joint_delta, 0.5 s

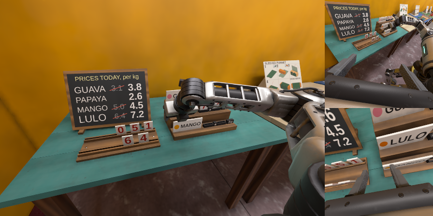R joints 84 75 -77 129 -124 84 73, 451 -327 137, 59 -20 -78, -32 -95 0, 55. L joints 20 76 31 107 -42 95 -27, 313 310 355, 27 -84 -48, -94 -33 4, 110. Torso joints 361. Head -33 29. Camera 116 -50 420, 73 -48 -48, -55 -84 0

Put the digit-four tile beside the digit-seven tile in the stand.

R494258469468446625664500
